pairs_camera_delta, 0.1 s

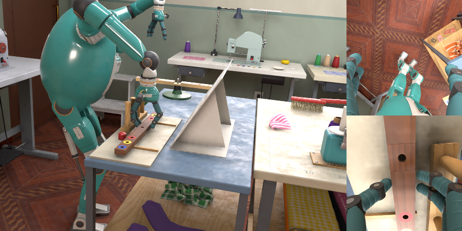R -103 29 1400, -8 95 31, -97 -15 21, 38, tips 0 -28 146, 12 27 147, -12 27 147. L -96 -477 2241, -7 95 32, 64 29 -71, 126, tips 0 75 145, 12 -74 147, -12 -74 147. Base. Camera 1325, 7 -95 -31

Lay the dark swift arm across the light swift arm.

R: position x=+0 y=+2 z=+0 grip=-8 thumb thumb_x=+0 thumb_y=+2 thumb_z=+0 index index_x=+0 index_y=-7 index_z=+0 middle middle_x=+0 middle_y=-5 middle_z=+0 | base forward=+0 left=+0 turn_left=+0.0
